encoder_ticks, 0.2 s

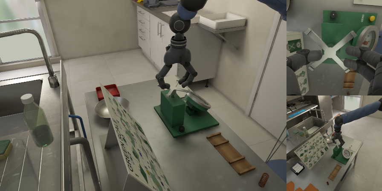R joints 127 37 -126 101 -72 25 -32, 791 -268 187, 1 1 -100, -100 -1 -1, 47, tips 0 -37 159, 15 32 160, -15 32 160. Torso joints 569. Base. Camera 1149 415 650, -25 -79 -55, -95 32 -3
3489,2466,618,3192,1228,2336,1689,47,0,-37,159,15,32,160,-15,32,160,569,0,0,2048

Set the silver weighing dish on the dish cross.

3497,2464,621,3186,1218,2346,1682,48,0,-37,159,15,34,160,-15,35,160,569,0,0,2048
